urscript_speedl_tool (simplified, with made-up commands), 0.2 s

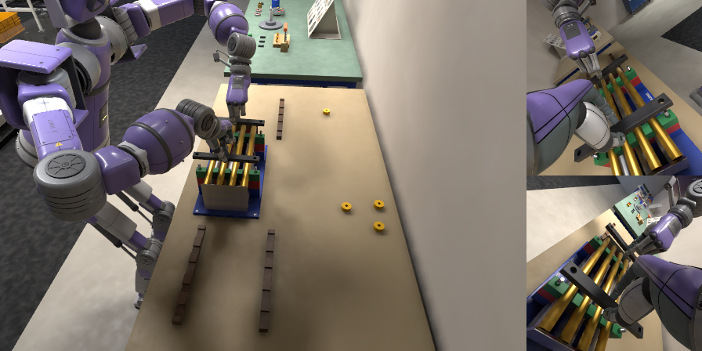R -107 609 741, 26 97 -2, 9 -1 100, 7, tips 16 31 124, 16 60 125, 7 45 63, -10 43 55. L -90 609 920, 0 100 0, 8 0 100, 7, tips 16 -30 124, 17 -60 125, 7 -45 63, -10 -43 55. Base. Camera 784, 0 68 73, 100 0 0

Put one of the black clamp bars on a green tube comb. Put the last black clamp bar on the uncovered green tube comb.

right: speedl(in_tool([0.011, 0.000, 0.051, -0.05, -0.04, 0.01]), a=5)
right: rq_move(255)
right: set_thumb([0.000, 0.000, 0.000])
right: set_index([0.000, 0.000, 0.000])
right: set_middle([0.000, 0.000, 0.000])
right: set_ring([0.000, 0.000, 0.000])
left: speedl(in_tool([-0.003, -0.006, 0.053, 0.04, -0.05, -0.04]), a=5)
left: rq_move(255)
left: set_thumb([0.000, 0.000, 0.000])
left: set_index([0.000, 0.000, 0.000])
left: set_middle([0.000, 0.000, 0.000])
left: set_ring([0.000, 0.000, 0.000])
set_base([-0.002, 0.000, 0.00])
